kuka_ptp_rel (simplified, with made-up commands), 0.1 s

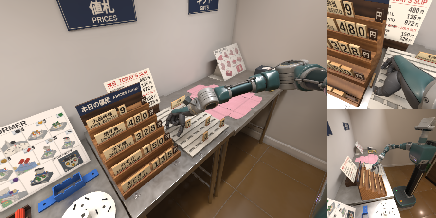R joints 70 50 -90 105 47 -38 81, 575 -54 46, 0 50 -87, 100 1 0, 41, tips 15 8 124, 15 85 125, 6 44 74, -10 41 66, -21 39 59. Torso joints 686. Base. Camera 152 292 519, 68 -49 -54, -63 -77 -9

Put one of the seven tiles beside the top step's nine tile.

GRIP(41.5)
